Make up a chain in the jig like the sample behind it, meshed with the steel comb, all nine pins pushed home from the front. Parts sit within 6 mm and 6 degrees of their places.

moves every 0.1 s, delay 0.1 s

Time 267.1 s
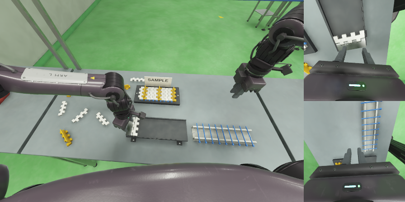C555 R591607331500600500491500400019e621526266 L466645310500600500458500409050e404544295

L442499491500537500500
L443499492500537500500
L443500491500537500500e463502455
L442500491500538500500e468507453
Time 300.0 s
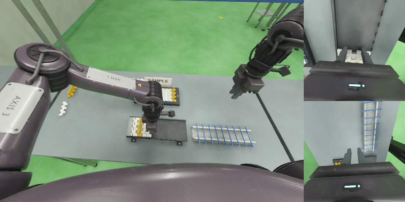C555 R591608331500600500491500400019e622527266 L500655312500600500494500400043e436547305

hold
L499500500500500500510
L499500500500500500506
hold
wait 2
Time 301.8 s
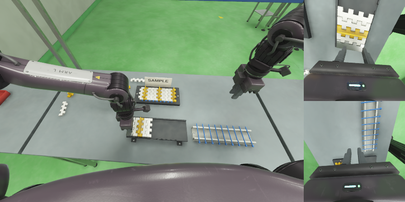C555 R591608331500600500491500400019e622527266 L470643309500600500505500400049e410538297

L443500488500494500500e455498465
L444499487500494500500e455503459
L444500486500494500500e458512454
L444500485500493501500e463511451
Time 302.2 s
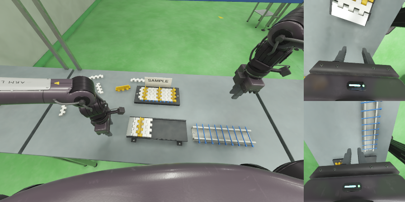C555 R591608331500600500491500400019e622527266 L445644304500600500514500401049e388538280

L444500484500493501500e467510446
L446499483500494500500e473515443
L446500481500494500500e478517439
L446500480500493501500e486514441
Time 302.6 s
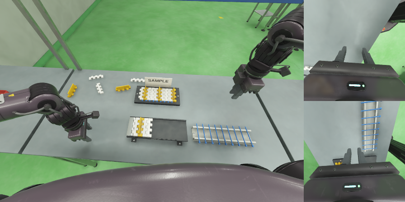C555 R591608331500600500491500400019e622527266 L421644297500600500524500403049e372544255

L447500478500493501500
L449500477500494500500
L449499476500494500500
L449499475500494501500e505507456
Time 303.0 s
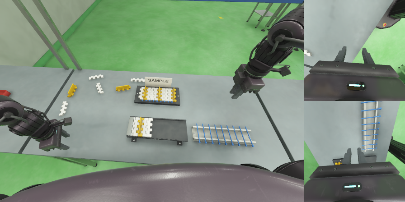C555 R591608332500600500491500400019e622527266 L397644288501600500533500406049e368551228

L449500474500493501500e506497463
L450502472500493501500e507491468
L451503471500494500500
L451505470500494500500
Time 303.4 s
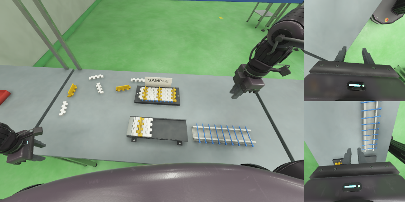C555 R591608332500600500491500400019e622527267 L375644276500600500543500410049e372551209

L452508469500494501500
L453510468500494501500
Re499499502 L454511466500493500500e505500489
L457511467500494500500e504502493
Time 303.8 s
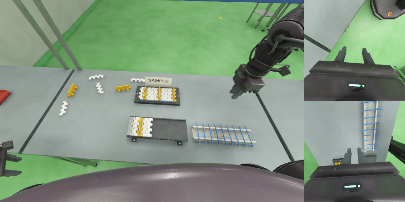C555 R591608332500600500491500400019e622527267 L353648263500600500551499414049e375549200

L463511470500495501500
L473508477500496501500
L485504487
L495501494
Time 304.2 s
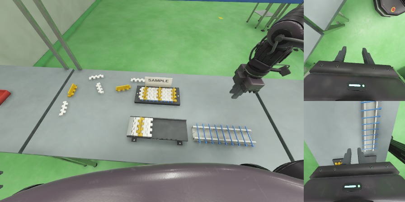C555 R592608332501600500491500400019e623527267 L338653251500600500557500418049e376549198

L500500498
hold
hold
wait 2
L502499499
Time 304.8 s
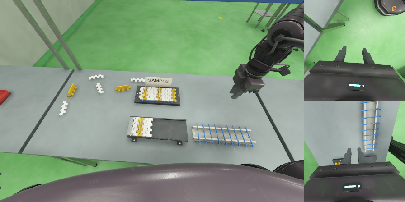C555 R591608332501600500491500400019e623527267 L338653251500600500557500418049e376549198

hold
L502499500
hold
L501499499
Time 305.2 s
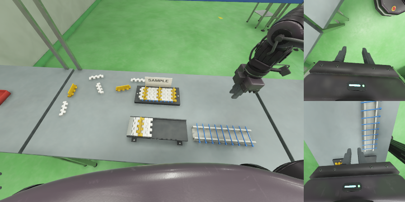C555 R591608332500600500491500400019e623527267 L338653251500600500557500418049e376549198

hold
B501501497
B506504487
B512507472
B519511457
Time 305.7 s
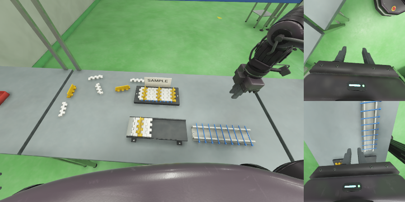C555 R591608332500600500491500400019e622527268 L338653251500600500557500418049e376549199

B524514445
B528516436
B529517432
B530517432
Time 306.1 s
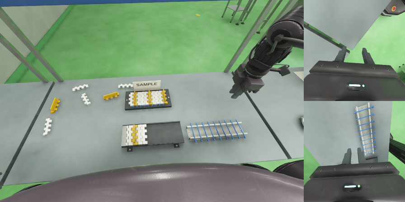C555 R592608332501600500491500400019e623526268 L338653251500600500557500418049e376549198

B528516435
B525514441
B520511452
B515508465
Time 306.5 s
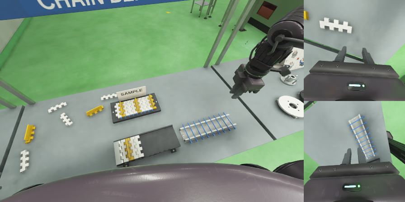C555 R592608332501600499491499400019e623527266 L338653251500600500557500418049e377549197

B509505480
hold
hold
B500500500
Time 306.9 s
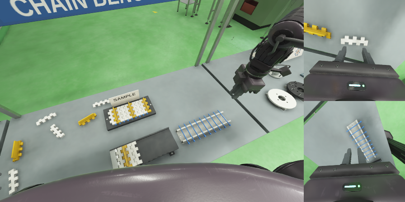C555 R592608331500600499491500400019e623527266 L338653250500600499557500418049e377549196

hold
hold
hold
hold
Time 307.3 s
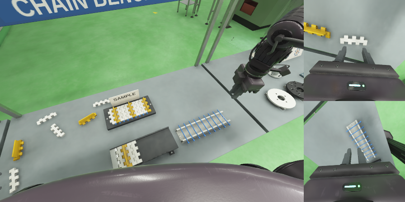C555 R591608332500600500491500400019e622527267 L338653251500600500557500418049e376549198

hold
hold
hold
L499501499
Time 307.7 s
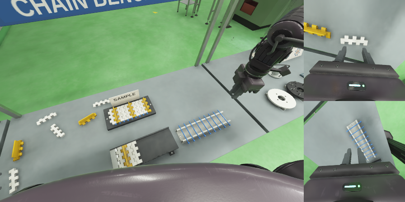C555 R591608332501600500491500400019e623527267 L338653251500600500557500418049e376549198

L498504498500499500500
L498509498
L499513499
L500516499
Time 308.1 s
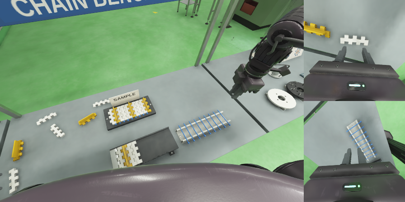C555 R591608332500600500491500400019e623527267 L337655250500600500558500418049e376549199

L501516499
L501516499
L501514499
L501510499
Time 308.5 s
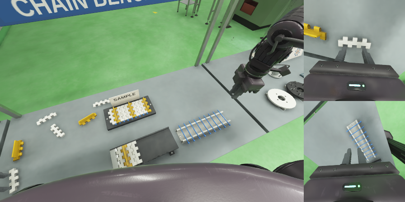C555 R591608332501600500491500400019e623527267 L337663250500600500558500418049e374550203

L501505499
L501502499
hold
hold
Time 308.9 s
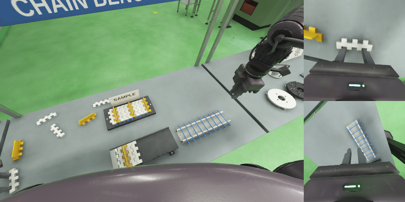C555 R592608332501600500491500400019e623527267 L337666250500600500558500418049e373550204

L500498499500500500484
hold
hold
hold
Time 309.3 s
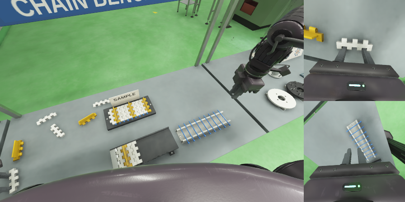C555 R591608332500600500491500400019e623527267 L337666250500600500558500418044e373550204

hold
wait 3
L504497503501502500500
L509494509501506500500
L519489520500513500500e500502501
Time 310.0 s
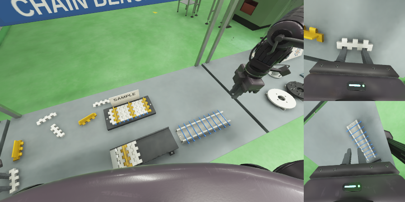C555 R592608332501600500491500400019e623527267 L338666251500600500557500418044e374550204

L530484533500521501500
L540481542500528501500
L547480545500533500500
L549480543501534499500
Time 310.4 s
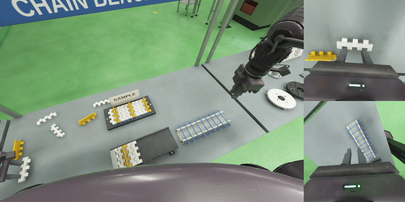C555 R591608332501600500491500400019e623527267 L350660265499600500529501404044e373550206

L550481540501534499500
L551481536501534500500
L551481533501534500500
L552481530500534499500
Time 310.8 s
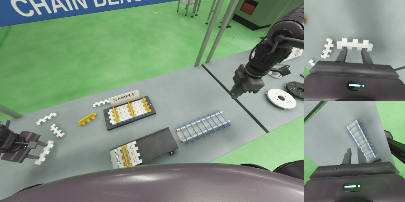C555 R591608332501600499491500400019e623527267 L372651283500600501476501403044e370549215

L553482526500534499500
L554486523501534499500
L554491519501534499500
L555496514500534500500e502501545
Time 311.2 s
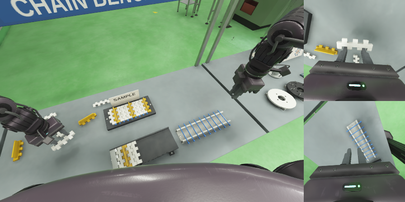C555 R591608332501600500491500400019e622527266 L395644295501600502430502428044e368550229

L555499512500533500500e505499548
L556499509500533499500e508499548
L557499505500534499500e512500548
L558499500500534499500
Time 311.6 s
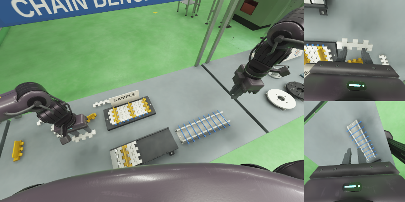C555 R591608332500600500491500400019e622527266 L420643301502600501404502473044e371551250

L559499497500534499500
L559500494500534499500
L560500491500534499500e535494553
L561499487500534499500e543490553
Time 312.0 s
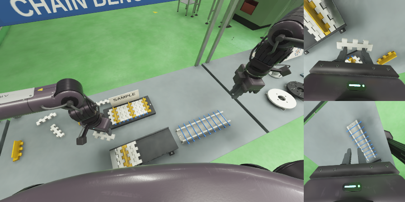C555 R591608331500600500491500400019e622527266 L446643300503600499404503526044e381552272

L561499483500533499500e549494549
L562501479499534499500e560492546
L561503477500533499500e566495540
L555510477500529499500e561505530
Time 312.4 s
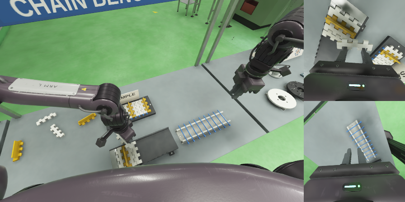C555 R591608331500600500491500400019e622527266 L474644293503600497430504572044e403548294

L546516478499525499500
L529513485500516499500
L513508491500508499500
L503504496
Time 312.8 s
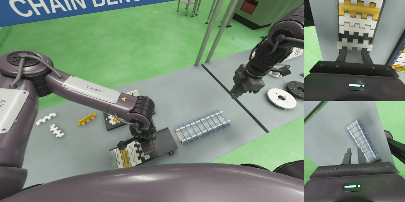C555 R591608331500600500491500400019e621527266 L493649285501600495461505592044e426551304

hold
hold
hold
hold
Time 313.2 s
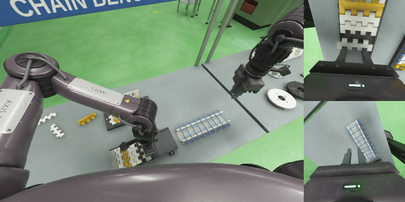C555 R591608331500600500491500400019e622527266 L495650284502600495463505593044e428552304

hold
hold
L497500499
hold
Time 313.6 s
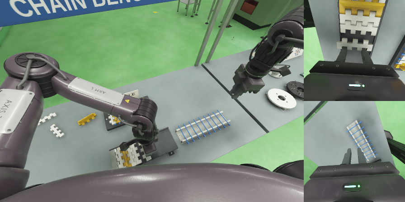C555 R591608331500600500491500400019e622527266 L495650284502600495463505593044e428552304

hold
hold
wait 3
L498501499
L497502499
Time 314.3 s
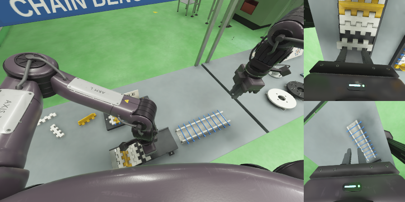C555 R591608331500600500491500400019e622527266 L494650284502600495463505593044e427552304

L497503499501500500500
L497504500
L497505501
L497505501
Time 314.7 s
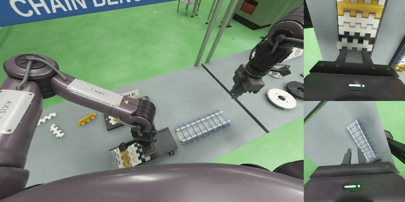C555 R591608331500600500491500400019e622527266 L493651284502600496463505593044e427553304

L498503500501500500500
L498502500502500501500
L499503499503500501500
L499503499503500501500
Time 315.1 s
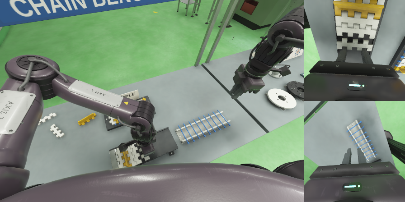C555 R591608331500600500491500400019e622527266 L493653285501600497463503593044e427554304

L497502498502500501500
L495501497
L493500497
L493499496
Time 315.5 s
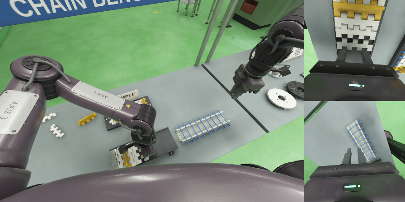C555 R591608331500600500491500400019e622527266 L492655285500600500463500593044e428554304

L494499497
L496500498
hold
L499499499
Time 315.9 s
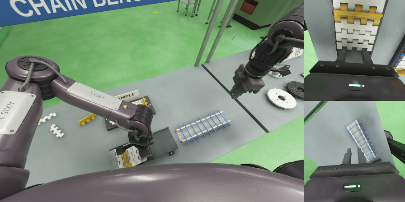C555 R591608331500600500491500400019e622527266 L490655284500600500463500593044e426554304

L499499499
hold
L499500499500500500510
L499500499500500500506
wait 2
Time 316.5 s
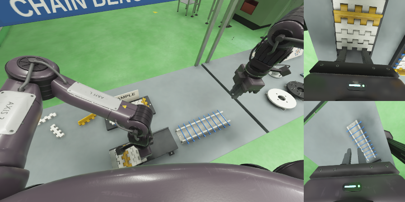C555 R591608331500600500491500400019e622527266 L489654284500600500463500593049e426554304

L499501499
L499499499500500500495
hold
hold
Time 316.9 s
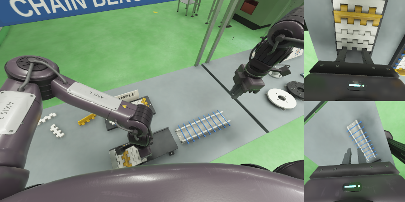C555 R591608331500600500491500400019e622527266 L489654284500600500463500593045e426554304

L500500499
L500500499500500500504
hold
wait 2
L499499499
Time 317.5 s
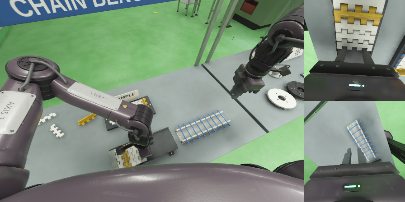C555 R591608331500600500491500400019e622527266 L490655284500600500463500593049e426554304

L499497499
L500493499
L500489499
L500487499
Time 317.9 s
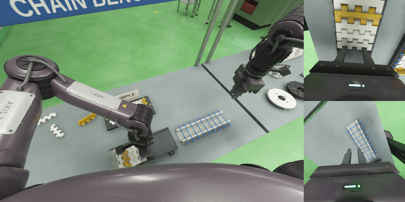C555 R591608331500600500491500400019e622527266 L490653284500600500463500593049e426553304

L500490499
L499494499
L499498499
hold
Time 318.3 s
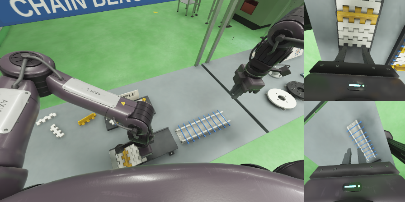C555 R591608331500600500491500400019e622527266 L490649284500600500463500593049e426551304

hold
hold
L495499501500498500500
L489499505500494500500
L475500513501487500500
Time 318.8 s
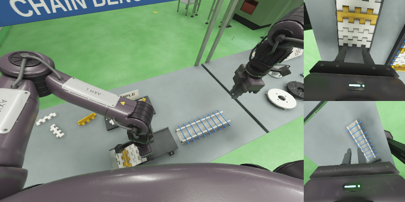C555 R591608331500600500491500400019e622527266 L489649284500600500462500593049e425551304

L460500520501480500500
L449500524500473499500
L443499525500469499500
L440499523500468500500
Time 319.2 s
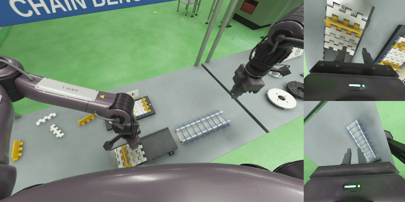C555 R591608331500600500491500400019e622527266 L474649293500600500437500577049e406549296

L441500521500468501500e457495463
L442500519500468501500e463495462
L441499517500468500500e466497459
L440500513500469500500e472499461
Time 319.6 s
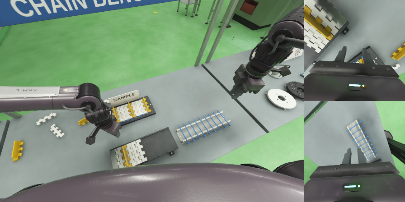C555 R591608331500600500491500400019e622527266 L448649303500600500407500537049e386548279

L440500511501469501500
L441499508501468501500
L441499505500468500500
L441500502500468500500
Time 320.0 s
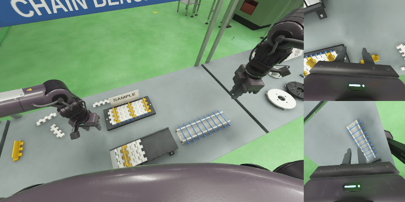C555 R591608331500600500491500400019e623527266 L422649308500600500401500489049e375548261

L442500500500468501500
L441499497500468501500
L441499494500469500500
L442500492500469500500
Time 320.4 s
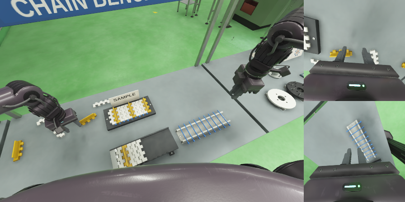C555 R591608331500600500491500400019e623527266 L395649309500600500418500442049e370549246

L442500489500468501500
L442499486500468501500
L442499484500468500500
L442501480500468501500
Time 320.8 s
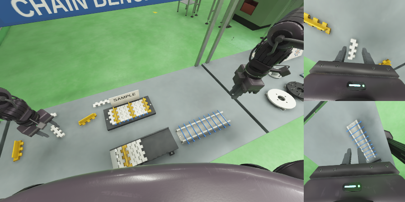C555 R591608332500600500491500400019e623527266 L369650304500600500456500410049e369550237

L442503478500469501500
L442506475500469501500
L443510473500469501500
L449511474500472500500
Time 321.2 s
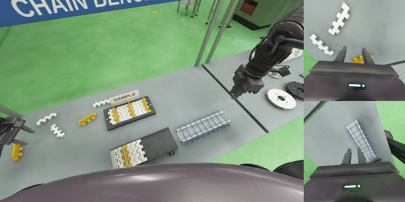C555 R591608332500600500491500400019e623527266 L342651295500600499504499400049e369551233

L457509477500476500500
L472506484500484501500
L486503492500493501500
L496500496500498501500
